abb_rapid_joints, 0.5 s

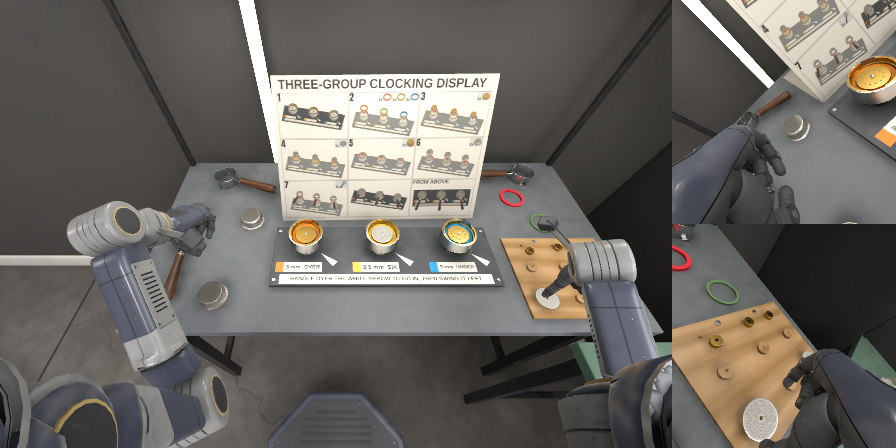R joints 99 39 -84 102 7 -86 61, 376 -506 67, 0 0 -100, 36 -93 -1, 43, tips 15 7 124, 15 86 125, 6 43 74, -10 41 66, -21 38 60. L joints 17 16 9 111 19 -95 -29, 456 292 121, 1 0 -100, -98 19 -1, 4, tips 18 -33 106, 18 -61 108, 7 -43 74, -10 -40 66, -21 -39 60. Torso joints 665. Base. Head 0 53. Camera 106 -1 660, 60 0 -80, 0 -100 0
T_ROB_R: MoveAbsJ [98.8,38.6,-84.0,102.4,7.1,-85.7,60.7], vmax, fine, tool0;
T_ROB_R: g_MoveTo 42.6;
T_ROB_R: Set_thumb [14.8,7.0,124.4];
T_ROB_R: Set_index [15.2,85.8,125.3];
T_ROB_R: Set_middle [6.1,43.5,74.1];
T_ROB_R: Set_ring [-9.5,40.7,66.3];
T_ROB_R: Set_little [-20.8,38.5,59.7];
T_ROB_L: MoveAbsJ [16.6,15.8,8.7,111.0,19.0,-95.1,-29.5], vmax, fine, tool0;
T_ROB_L: g_MoveTo 4.1;
T_ROB_L: Set_thumb [17.6,-32.9,106.2];
T_ROB_L: Set_index [18.4,-61.0,108.0];
T_ROB_L: Set_middle [6.6,-43.2,73.9];
T_ROB_L: Set_ring [-10.0,-40.1,65.6];
T_ROB_L: Set_little [-21.0,-39.2,59.8];
Set_torso [664.7];
Set_base [0.0,0.0,0.0];
Set_head [0.0,53.0];

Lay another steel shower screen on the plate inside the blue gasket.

T_ROB_R: MoveAbsJ [99.6,37.6,-85.0,101.2,5.6,-84.2,61.1], vmax, fine, tool0;
T_ROB_R: g_MoveTo 42.8;
T_ROB_R: Set_thumb [14.8,7.1,124.4];
T_ROB_R: Set_index [15.3,86.0,125.3];
T_ROB_R: Set_middle [6.2,43.5,73.7];
T_ROB_R: Set_ring [-9.5,40.7,66.4];
T_ROB_R: Set_little [-21.0,38.9,59.0];
T_ROB_L: g_MoveTo 4.7;
T_ROB_L: Set_thumb [17.6,-33.0,106.3];
T_ROB_L: Set_index [18.5,-60.7,107.9];
T_ROB_L: Set_middle [6.6,-43.7,73.5];
T_ROB_L: Set_ring [-10.1,-40.0,65.6];
T_ROB_L: Set_little [-21.1,-39.4,59.5];
